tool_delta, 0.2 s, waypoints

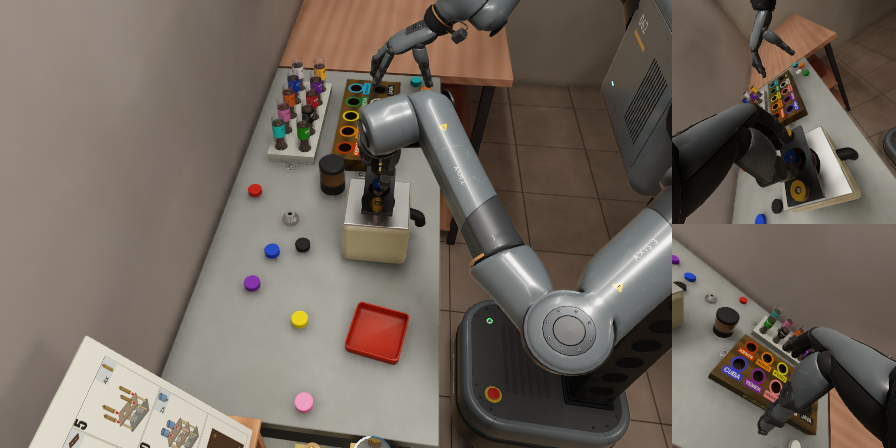R 136 646 968, 0 100 0, -99 0 16, 96, tips 17 -13 122, 29 106 123, 6 107 125, -18 107 121. L 73 643 664, 0 100 -1, 6 -1 -100, 30, tips 17 -23 124, 26 -70 125, 6 -70 125, -13 -40 67. Base. Camera 1642, -2 76 65, 100 2 0

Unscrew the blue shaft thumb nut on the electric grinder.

R500501500 L498499500500500548501t500500501i500500500m500500500r500500500 B500500500
